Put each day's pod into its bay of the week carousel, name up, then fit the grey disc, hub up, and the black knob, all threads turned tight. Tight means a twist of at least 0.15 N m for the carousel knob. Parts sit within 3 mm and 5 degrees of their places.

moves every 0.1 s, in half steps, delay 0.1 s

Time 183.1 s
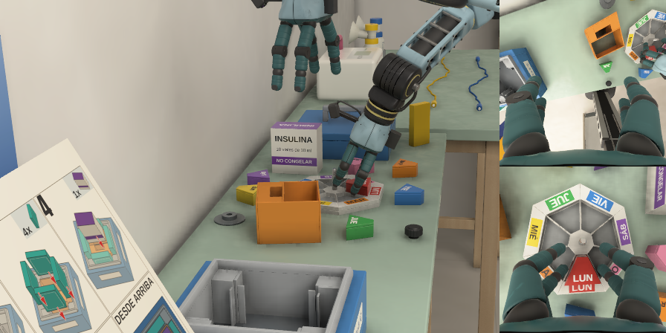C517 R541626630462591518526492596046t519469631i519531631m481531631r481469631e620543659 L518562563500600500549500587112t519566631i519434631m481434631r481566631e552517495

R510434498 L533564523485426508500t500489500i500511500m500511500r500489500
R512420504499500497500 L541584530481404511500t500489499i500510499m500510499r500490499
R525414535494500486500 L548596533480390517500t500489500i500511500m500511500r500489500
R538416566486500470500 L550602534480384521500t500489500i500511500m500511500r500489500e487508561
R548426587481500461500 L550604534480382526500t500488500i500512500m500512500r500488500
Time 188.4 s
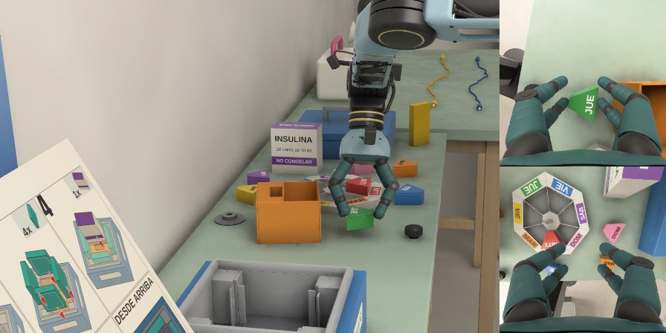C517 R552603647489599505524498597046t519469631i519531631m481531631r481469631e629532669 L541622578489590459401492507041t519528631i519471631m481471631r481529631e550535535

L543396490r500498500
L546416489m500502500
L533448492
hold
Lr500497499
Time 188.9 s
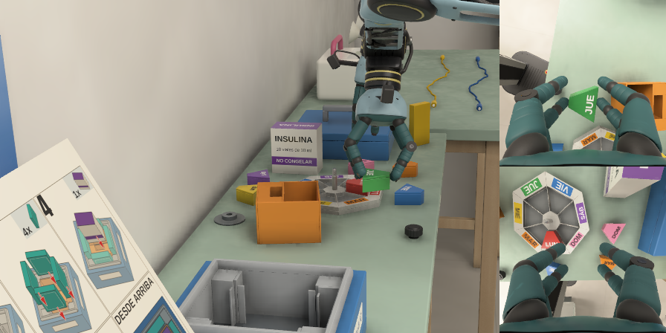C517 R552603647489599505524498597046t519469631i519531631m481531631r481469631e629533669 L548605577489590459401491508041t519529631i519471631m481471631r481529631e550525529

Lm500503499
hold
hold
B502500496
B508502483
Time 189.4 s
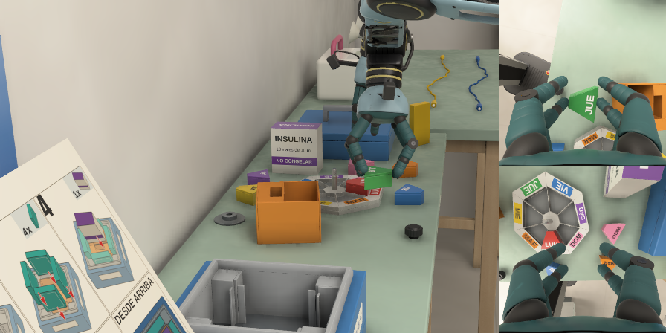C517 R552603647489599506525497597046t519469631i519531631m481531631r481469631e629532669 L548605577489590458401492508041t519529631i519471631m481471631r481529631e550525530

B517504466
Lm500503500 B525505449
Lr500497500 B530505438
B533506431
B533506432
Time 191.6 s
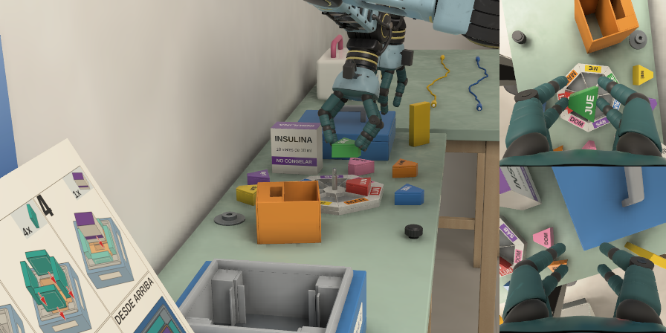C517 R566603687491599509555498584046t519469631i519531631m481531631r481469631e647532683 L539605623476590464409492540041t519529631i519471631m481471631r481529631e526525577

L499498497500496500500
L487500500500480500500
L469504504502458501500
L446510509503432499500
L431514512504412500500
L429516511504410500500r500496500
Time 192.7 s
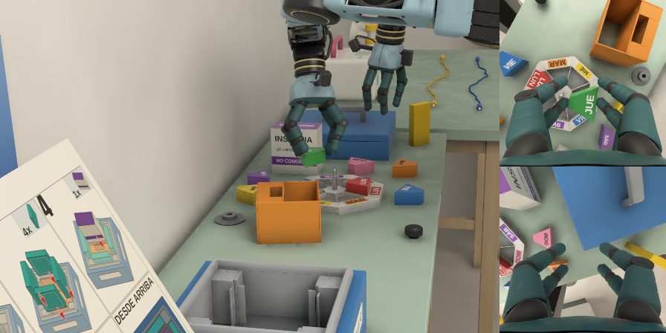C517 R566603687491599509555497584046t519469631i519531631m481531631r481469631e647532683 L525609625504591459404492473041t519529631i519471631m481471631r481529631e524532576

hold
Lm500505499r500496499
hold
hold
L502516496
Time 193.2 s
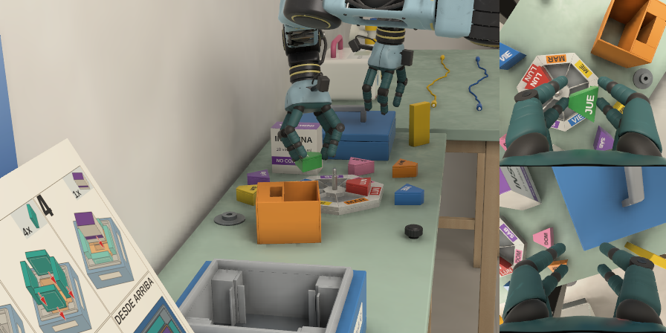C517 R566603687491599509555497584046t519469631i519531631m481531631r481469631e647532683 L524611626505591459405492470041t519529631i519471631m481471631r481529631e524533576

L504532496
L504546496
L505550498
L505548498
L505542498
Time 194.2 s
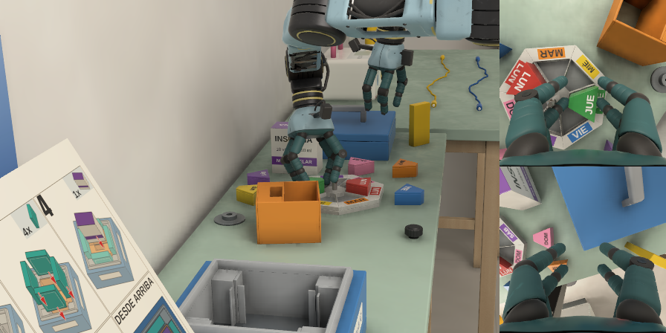C517 R566603687491599509555497584046t519469631i519531631m481531631r481469631e647532683 L525624626505591459405492470041t519529631i519471631m481472631r481529631e526540579

Lt500504500m500497499r500501499
Lr500501499
L502500496m500496500r500502500
hold
Lm500496501r500502501
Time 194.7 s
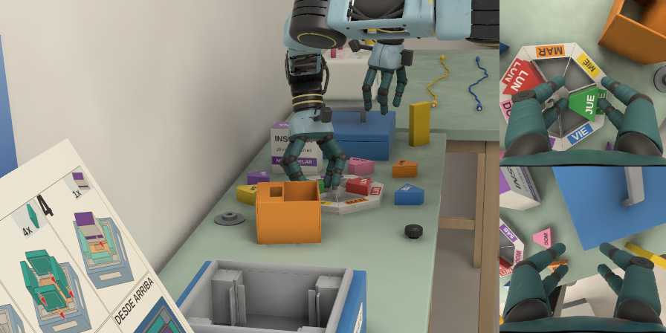C517 R566603687491599509555497584046t519469631i519531631m481531631r481469631e647532683 L525626626505591459405492470049t519533631i519468631m481470630r481531630e526541579

Lm500496501
Lm500495501
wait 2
L499480497
L497458496
L496434496
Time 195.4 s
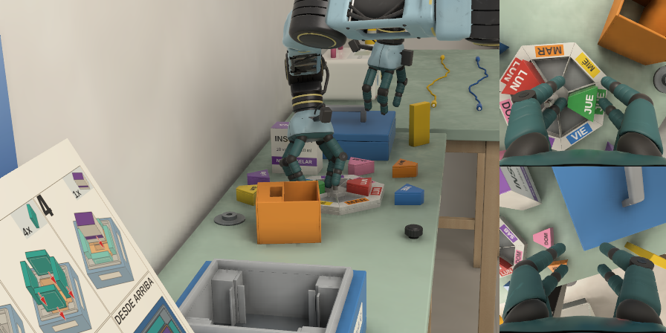C517 R566603687491599509555497584046t519469631i519531631m481531631r481469631e647532683 L525625626505591459405492470049t519533631i519468631m481467631r481533631e526541579

L503420495500504500500t500502500i500497500m500496500r500502500
L535430488501520498500m500499500
L579448481500538496500
L621468474501558494500m500501500e504462502
L649476467498570490500
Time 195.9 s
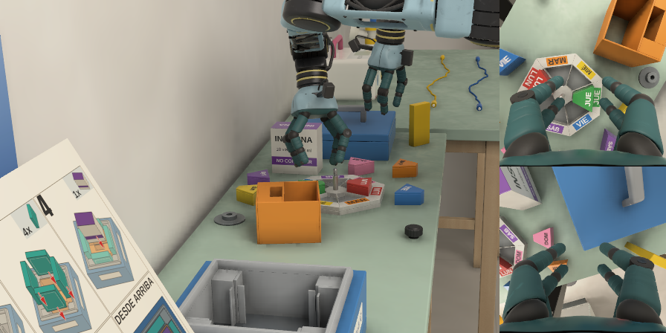C517 R566603687491599509555497584046t519469631i519531631m481531631r481469631e647532683 L528613625502592460403492477053t519535631i519465631m481464631r481534631e524533575

L661486465496578489500
L665494462495580488500
L648506465492572489500
L624516471493560492500
L587524479495540493500
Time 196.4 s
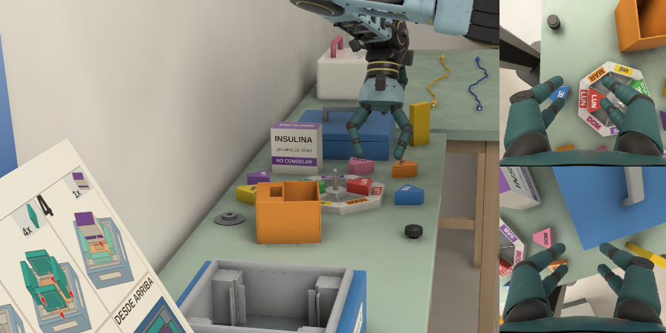C517 R567603687491599509555498584046t519469631i519531631m481531631r481469631e647533683 L557610619487591461403498526054t519535631i519465631m481464631r481535631e527529580

L554528487496524496500
L526526493497512496500
L512522495
hold
hold
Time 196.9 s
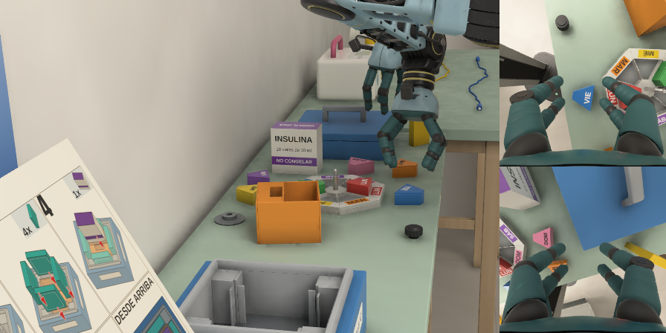C517 R566603687491599509555498584046t519469631i519531631m481531631r481469631e647533683 L568616616483590461410502543054t519535631i519465631m481464631r481535631e532532587

L501502498
hold
hold
L499516497
L499532497
L499548497
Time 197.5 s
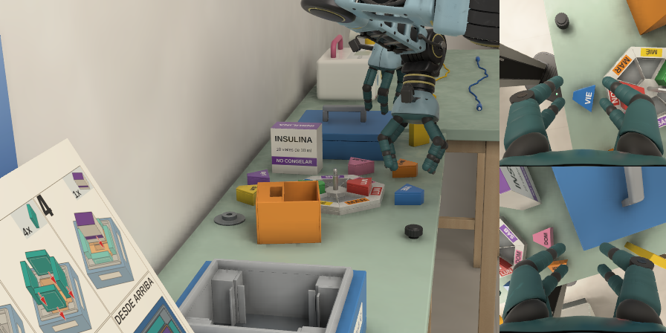C517 R567603687491599509555498584046t519469631i519531631m481531631r481469631e647533683 L568616616483591461410502543054t519535631i519465631m481464631r481535631e532532587

L501552498
L501546498
L501538498t500497500i500504500m500504500r500497500
L501524498t500492499i500513498m500513498r500487498
L501514498t500497500i500503500m500504500r500497500
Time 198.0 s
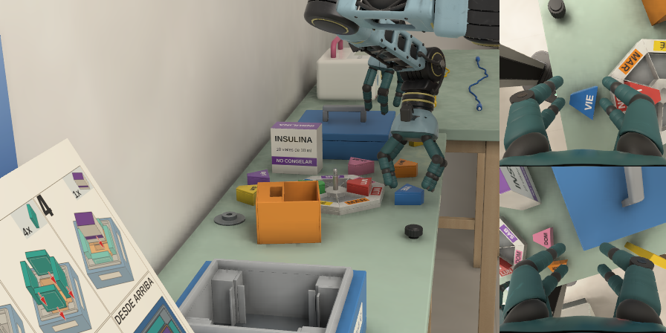C517 R567603687491599509555498584046t519469631i519531631m481531631r481469631e647533683 L568626616483590461410502543051t519534631i519466631m481466631r481534631e533538588

L501506498t500489499i500516497m500516497r500484497
Lt500502501i500496501m500497501r500503501
Lr500504501
Lt500503501i500495501m500499501r500502501
Lm500501500r500499500
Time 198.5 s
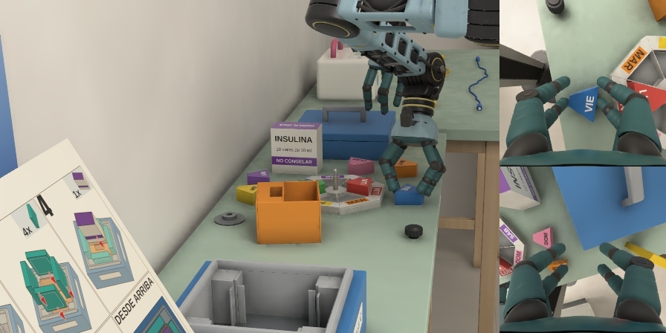C517 R567603687491599509555498584046t519469631i519531631m481531631r481469631e647533683 L568627616483591461410502543043t519530631i519471631m481469631r481531631e533539588

Lm500502500
L501492498
L501484498
L501464498
L502446496
L502440496
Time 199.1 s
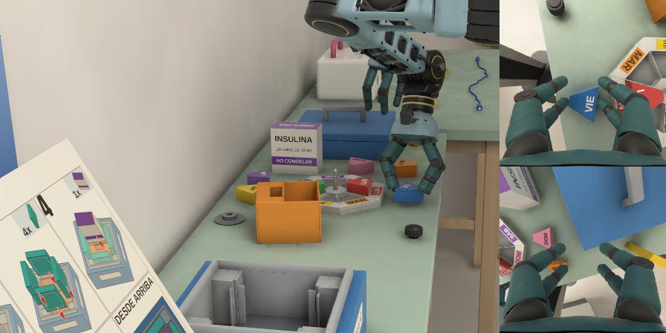C517 R567603687491599509555498584046t519469631i519531631m481531631r481469631e647533683 L568625617483591461410502543042t519529631i519471631m481470631r481530631e533538588

L502446496
L501464498
hold
hold
hold
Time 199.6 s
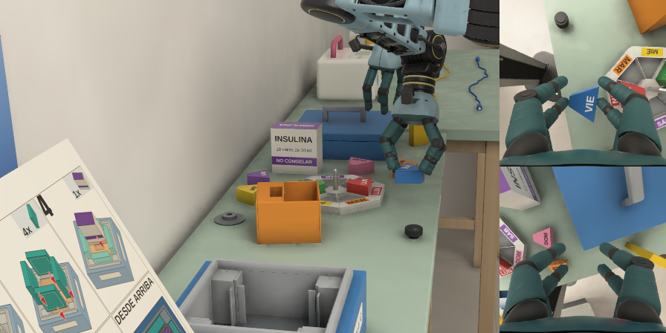C517 R567603687491599509555498584046t519469631i519531631m481531631r481469631e647533683 L568616616483591461410502543042t519529631i519471631m481470631r481530631e532533586

hold
L479490507502502501500
L453482519502504501500
L418470535502506501500
L394464545501508498500
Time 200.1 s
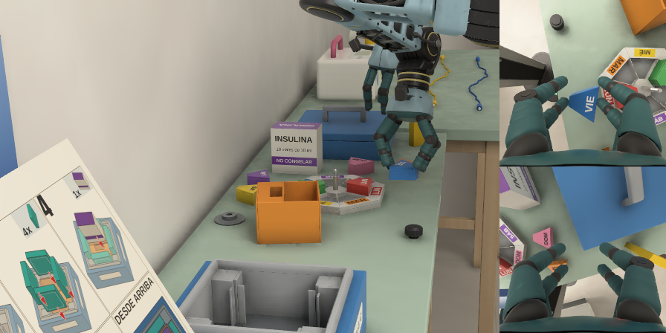C517 R567603687491599509555498584046t519469631i519531631m481531631r481469631e647533683 L564615618482591462410501544042t519529631i519471631m481470631r481530631e531532586

L377460552501510498500
L372462554503512499500
L367466556502512501500
L369472555504512502500
L382486548502510501500r500498500
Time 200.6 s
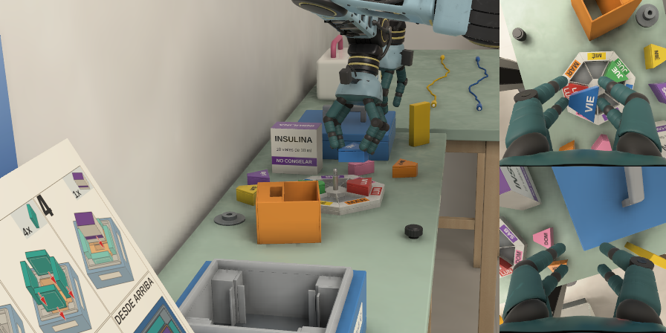C517 R566603687491599509555497584046t519469631i519531631m481531631r481469631e647533683 L538608630481591464414502551042t519529631i519471631m481470631r481530631e528529581

L401498540502508501500
L432510528501506503500
L458518517m500501500
L483520507
L495518502m500502500
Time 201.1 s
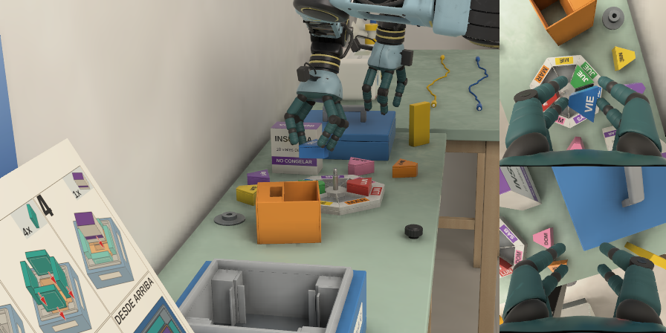C517 R566603687491599509555497584046t519469631i519531631m481531631r481469631e647532683 L524609636480591464416502554042t519529631i519471631m481470631r481529631e529532583

Lm500502499r500498499
L501506498
Lm500502499
hold
Lm500503500
Lr500498500
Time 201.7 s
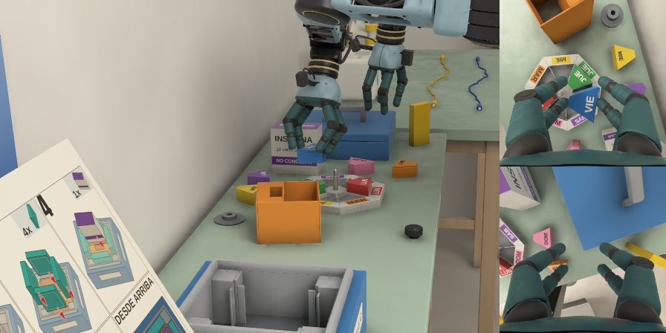C517 R566603687491599509555498584046t519469631i519531631m481531631r481469631e647532683 L524611636479591465416501554042t519529631i519471631m481471631r481529631e529533583

L501502498
L501516498
L501532498503502499500r500497500
L502544496
L502550496
L504546496
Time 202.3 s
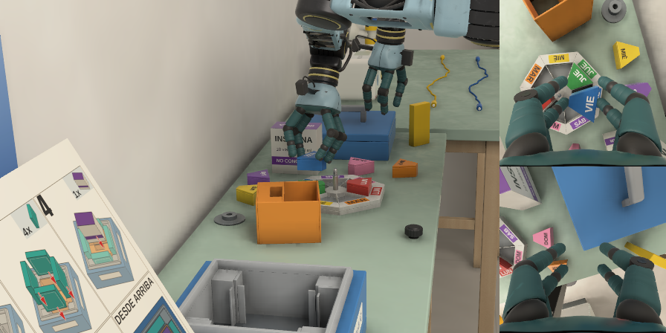C517 R566603687491599509555498584046t519469631i519531631m481531631r481469631e647532683 L524616636479592466416501555042t519529631i519471631m481471631r481529631e529535584

L504542496
L504532496
L504526497500500500500
L502520496
L501518498t500504500i500496500m500498500r500501500
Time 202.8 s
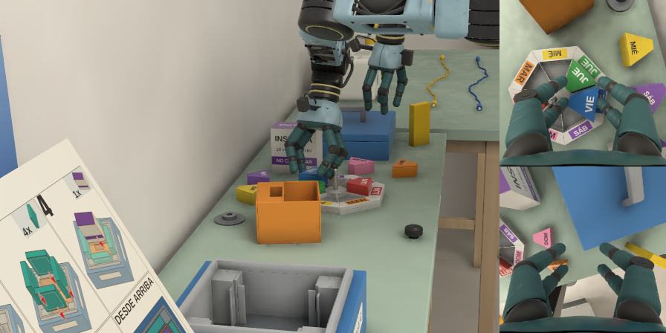C517 R566603687491599509555498584046t519469631i519531631m481531631r481469631e647532683 L524623635479592466416501555042t519529631i519471631m481471631r481529631e530539585

L502514496r500502500
Lm500497500r500503500
Lr500503500
Lm500498500
Lm500498500
hold
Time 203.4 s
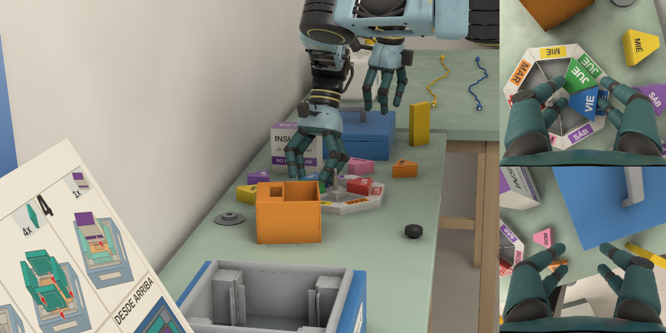C517 R566603687491599509555498584046t519469631i519531631m481531631r481469631e647532683 L524625635479592466416501555049t519533631i519468631m481468631r481532631e531541585

L501498498m500497500
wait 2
L500480500
L497458501
Re496500498 L496432503e496460496
L489422499t500502500i500497500m500498500r500503500
L459436493501498503500
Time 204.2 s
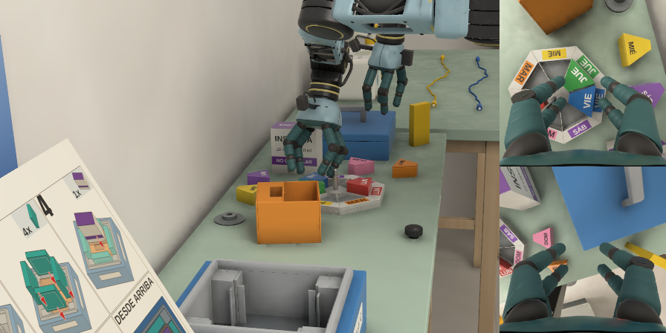C517 R566603687491599509555498583046t519469631i519531631m481531631r481469631e647532683 L524619636479592466416501555049t519533631i519468631m481466631r481533631e530536584

L421460483501496507500
L383484475502494510500i500499500r500501500
L361498468503492513500
L364504467505492512500
L382506472505494512500
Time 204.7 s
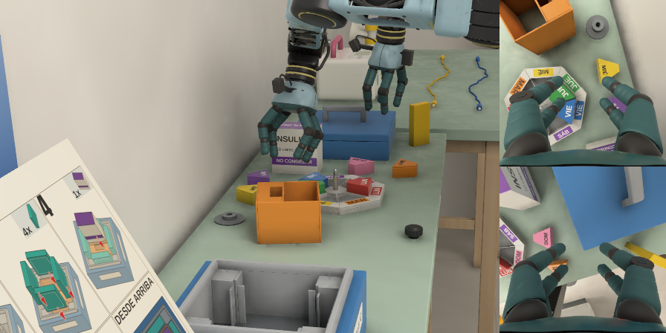C517 R566603687491599509555498584046t519469631i519531631m481531631r481469631e647532683 L509613633477591466415498553053t519535631i519465631m481465631r481535631e527534580

L413508476
L443510485
L471514492
L487514495501500503500
L496510498501500503500
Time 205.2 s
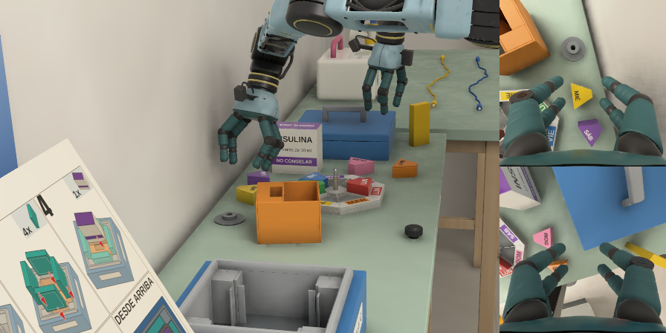C517 R566603687491599509555497584046t519469631i519531631m481531631r481469631e647532683 L491615629473591467414493550053t519535631i519465631m481465631r481535631e525537578

hold
hold
hold
L502516496
L502532496499500502500
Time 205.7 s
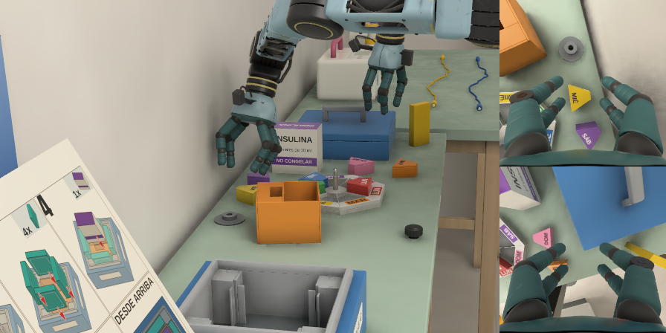C517 R566603687491599509555497584046t519469631i519531631m481531631r481469631e647532683 L491617629473591468414492550053t519535631i519465631m481465631r481535631e525537578

L502548496
L502552496
L502546496
L502536496i500501500m500501500r500499500
L504524497t500492498i500513498m500513498r500487498
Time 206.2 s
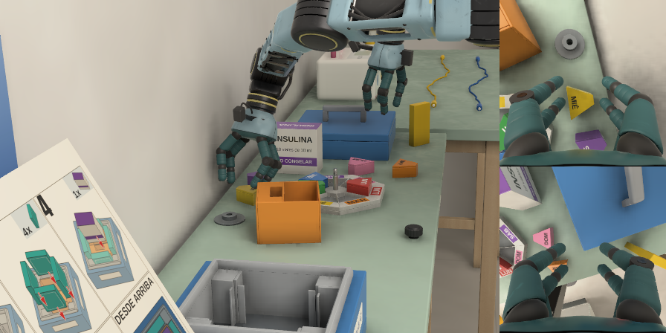C517 R566603687491599509555497584046t519469631i519531631m481531631r481469631e647532683 L491625629472590467414492550053t519535631i519465631m481465631r481535631e527542580

L503514499t500497500i500503500m500503500r500497500
Lt500487497i500518496m500518496r500482496
Lt500502501i500497501m500497501r500503501
hold
Lt500503501i500494502m500499501r500501501
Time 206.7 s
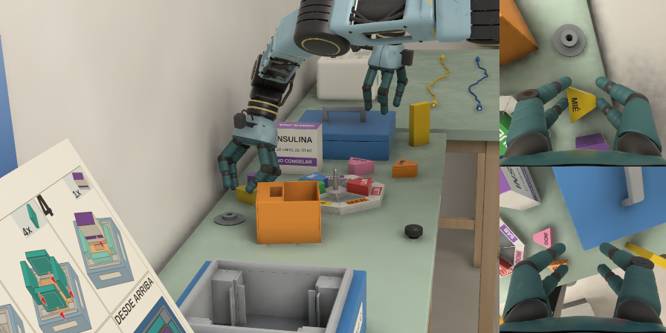C517 R566603687491599509555497584046t519469631i519531631m481531631r481469631e647532683 L491627629472590467414491550036t519527630i519475630m481471631r481529631e528544581

hold
Lm500502500r500498500
L502492496
L502482496
L502462496
L502444496m500502500
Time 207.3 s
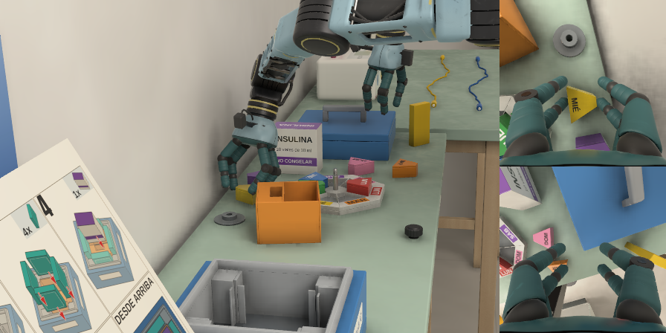C517 R566603687491599509555497584046t519469631i519531631m481531631r481469631e647532683 L491627629472590467414491550042t519529631i519471631m481470631r481530631e527544581

L503438499
L504444497r500498499
L504462497
Lm500502499
hold
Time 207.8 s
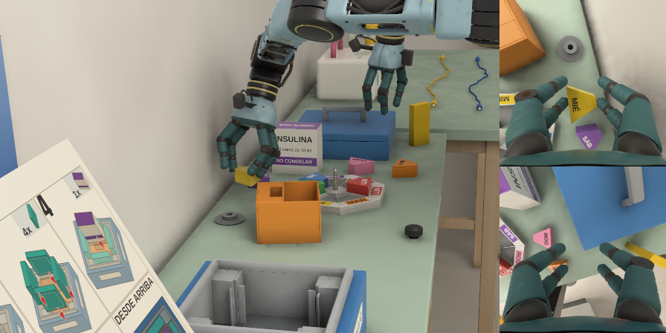C517 R566603687491599509555497584046t519469631i519531631m481531631r481469631e647532683 L491617629472590468414491550042t519529631i519471631m481470631r481529631e525538578

L501496498r500498500
hold
Lm500502500
L504498497500502500500r500497500
L516494495500520500500m500503500
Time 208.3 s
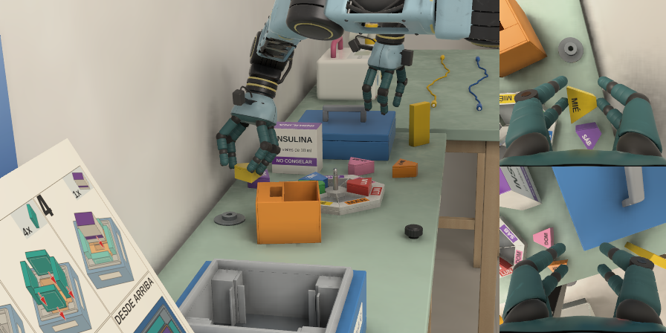C517 R566603687491599509555497584046t519469631i519531631m481531631r481469631e647532683 L491616629472590467414491550042t519529631i519471631m481471631r481529631e525537578

L532490489500542500500
L551484483501570498500e472450445
L567480478501592498500
L577478476501606498500
L584480475499612497500e470470418
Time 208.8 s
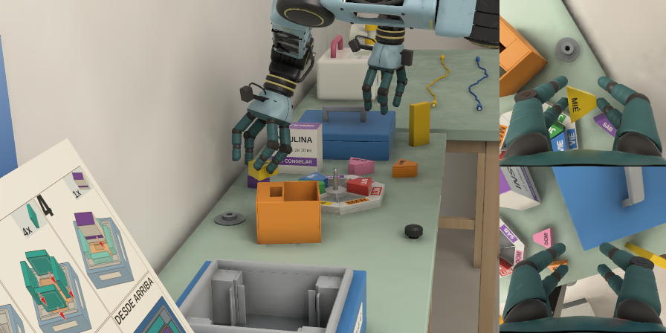C517 R566603687491599509555498584046t519469631i519531631m481531631r481469631e647532683 L498614627462590480438491578042t519529631i519471631m481471631r481529631e521531571

L587480479499614497500
L589480480499614497500
L590482481499614497500
L589484482499612497500r500497499e483506418
L582488483499600497500m500504499
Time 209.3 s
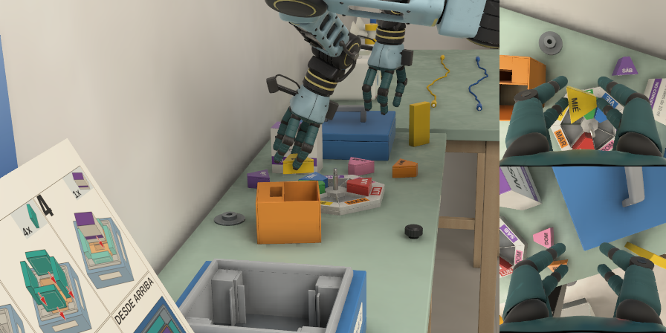C517 R566603687491599509555498584046t519469631i519531631m481531631r481469631e647532683 L516610624460591514515492598042t519529631i519471631m481471631r481529631e516525552

L570492486499586497500
L550496489498564499500
L534502495498544499500
L520506496r500496500
L510510498
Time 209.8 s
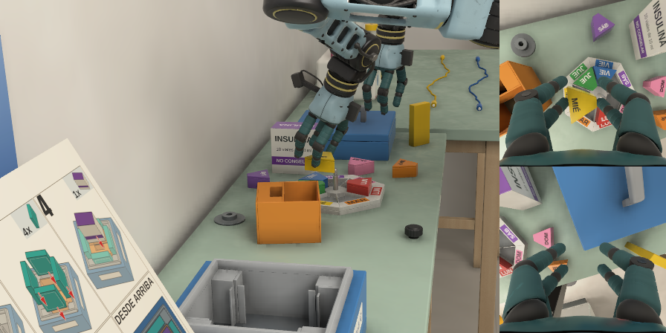C517 R566603687491599509555497584046t519469631i519531631m481531631r481469631e646532683 L525610623470591528555492583042t519529631i519471631m481471631r481529631e515527544

L505508498m500503500
hold
hold
hold
L503518499502502501500e497520501
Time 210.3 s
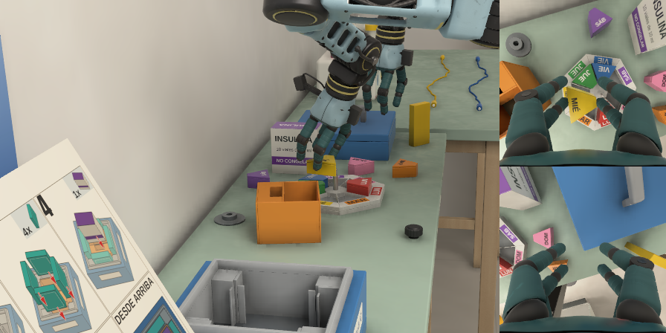C517 R566603687491599509555497584046t519469631i519531631m481531631r481469631e646532683 L526611623471591528556492582042t519529631i519471631m481471631r481529631e515527544

L503534499e496532503
L503548499e496538507
L503552499m500504499
L504548500
L504542502r500496499
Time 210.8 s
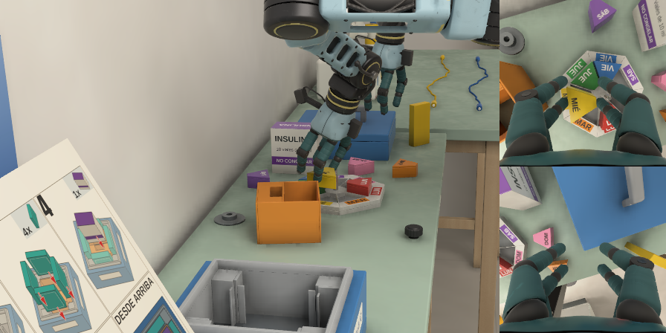C517 R566603687491599509555497584046t519469631i519531631m481531631r481469631e646532683 L526618623471591529557492582042t519529631i519471631m481471631r481529631e514532544

L504532502
L504526500
L503520499m500504499
L503518499t500504500i500496499m500500499r500501499
L503512499i500496500m500499500r500502500
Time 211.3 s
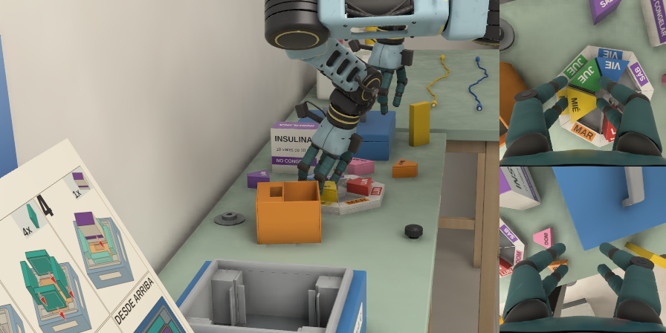C517 R566603687491599509555497584046t519469631i519531631m481531631r481469631e646532683 L526624623471591529557492582042t519529631i519471631m481471631r481529631e514536547

Lm500498500r500502500
Lt500502500m500498500r500502500
Li500499500m500497500r500502500
Lr500502500
hold
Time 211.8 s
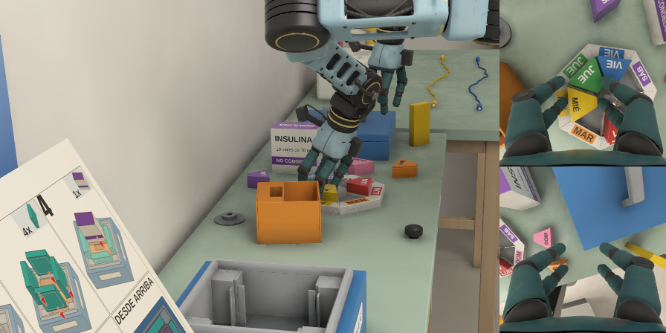C517 R566603687491599509555497584046t519469631i519531631m481531631r481469631e646532683 L526626623471591529557492582050t519533631i519467631m481468631r481532631e514537547

hold
L500480496
L498460495
L499434493
L495422497502502501500t500502500i500498500m500498500r500503500
L476436521507520504500
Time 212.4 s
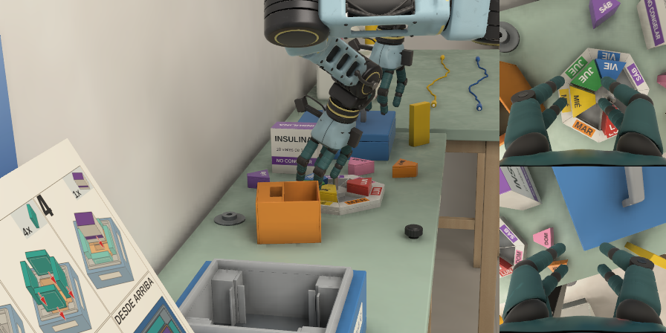C517 R566603687491599509555497584046t519469631i519531631m481531631r481469631e646532683 L526620623471591529557492582050t519533631i519467631m481467631r481532631e514535545

L451458554513540509500m500498500e501480485
L426478584520560514500e501490498
L410488603527570522500
L403492612531576527500e499520515
L400496613533576532500
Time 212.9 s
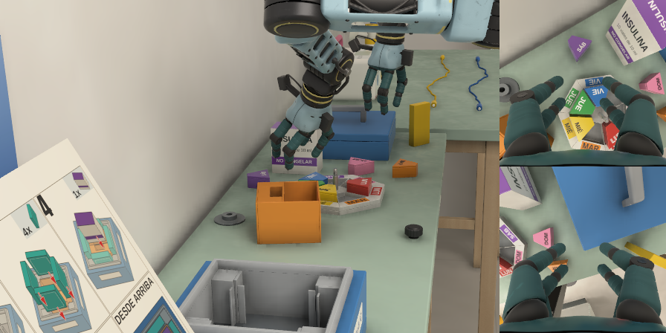C517 R566603687491599509555497584046t519469631i519531631m481531631r481469631e647532683 L515613635476585546579489560054t519535631i519465631m481465631r481535631e514531542

L408500602532566534500
L423502587531556531500
L444504562525540526500e503524535
L463506542518526518500e502524528
L480510521
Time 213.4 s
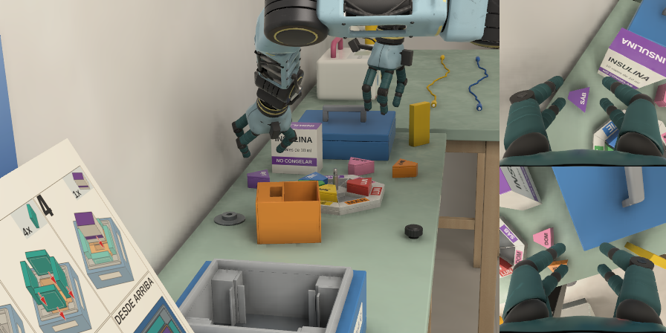C517 R566603687491599509555497584046t519469631i519531631m481531631r481469631e647532683 L499613653484571569597499523054t519535631i519465631m481465631r481535631e515535549

L491512509506506505500
hold
L502506501
hold
hold
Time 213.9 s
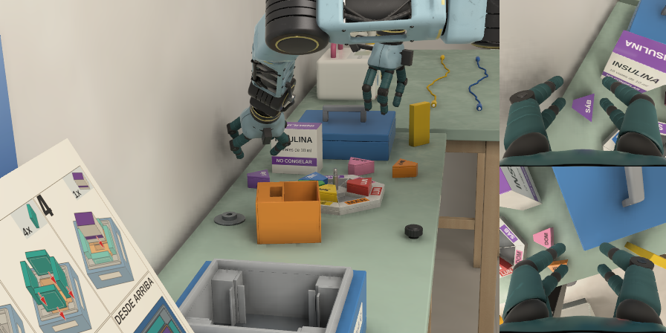C517 R566603687491599509555497584046t519469631i519531631m481531631r481469631e647532683 L497615656485568572598501519054t519535631i519465631m481465631r481535631e515538550

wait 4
L505498498
hold
hold
hold
L503516499499500502500
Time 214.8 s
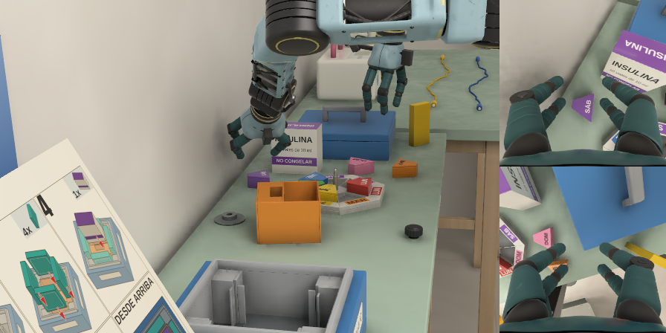C517 R566603687491599509555497584046t519469631i519531631m481531631r481469631e647532683 L498615656485568572598501519054t519535631i519465631m481465631r481535631e515538550

L504532497
L504548497
L504552497
L504546497
L504536497i500501500r500499500
